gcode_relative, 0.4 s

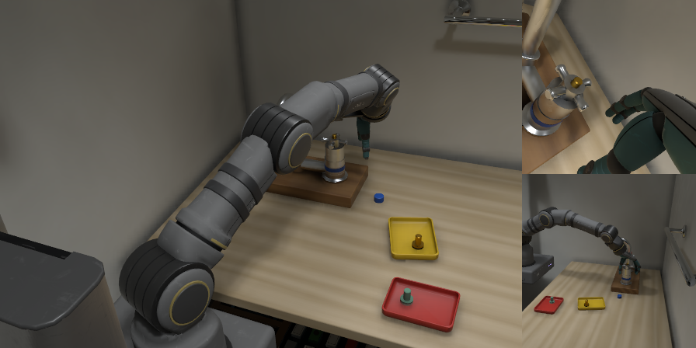R 674 -95 121, 0 0 -100, 93 36 0, 67, tips 12 0 105, 18 79 106, 3 79 106. Base. Camera -385 -404 763, 74 40 -54, 43 -90 -8

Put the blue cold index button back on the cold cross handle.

G91 G1 X-23.0 Y-24.4 Z-58.8 A0.0 B0.1 C5.6 S66.9
